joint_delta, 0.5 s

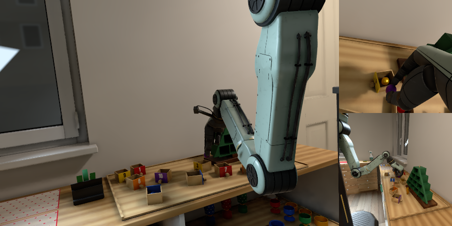R joints 75 8 120 4 -91 19, 256 -484 110, 24 5 -97, 3 -100 -4, 7, tips 20 37 149, 22 73 150, 8 53 83, -13 50 74. Torso joints 618. Base. Camera 256 514 391, 15 -98 -10, -99 -14 -10

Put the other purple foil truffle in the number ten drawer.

R360523431523561479493t500503499i500497499m500500501r500500500 B500500500
